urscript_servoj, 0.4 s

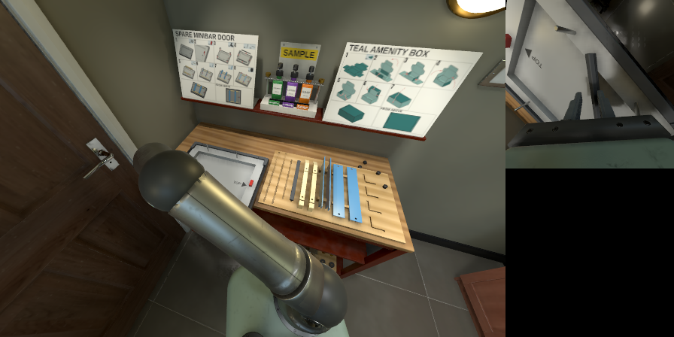R joints -64 47 -24 85 -4 55 20, 480 379 75, 21 -29 -93, -45 82 -36, 29. Torso joints 469. Base. Camera 10 145 697, 65 -4 -75, -6 -100 0
servoj([-1.1170, 0.8153, -0.4162, 1.4903, -0.0769, 0.9571, 0.3526])
rq_move(188)
set_torso([0.469])
set_base([0.000, 0.000, 0.0000])

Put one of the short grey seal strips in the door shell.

servoj([-0.7131, 0.6717, -0.0992, 1.6512, 0.2768, 0.7366, -0.0347])
set_base([0.000, 0.000, -0.0001])
